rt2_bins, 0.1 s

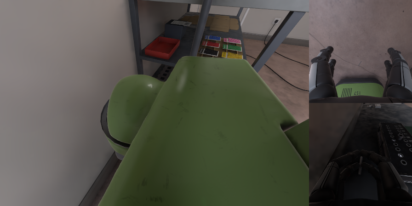R 82 -805 103, -16 -87 -46, -98 18 1, 0, tips 18 -7 146, 18 6 146, -18 9 146, -18 -10 146. L 47 571 250, 0 -1 -100, 100 -9 0, 126, tips 18 74 147, 18 -74 147, -18 -74 147, -18 74 147. Base. Head -83 49. Camera 40 -77 856, 8 -66 -75, -99 -12 0

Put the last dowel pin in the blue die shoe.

0 128 128 129 128 128 128 255 128 128 128 128 128 128 128 128 128 128 128 128 128 128 127 128 128 128 0 128 128 128 128 128 128 128 128 128 128 128 128 129 131 128 128 128
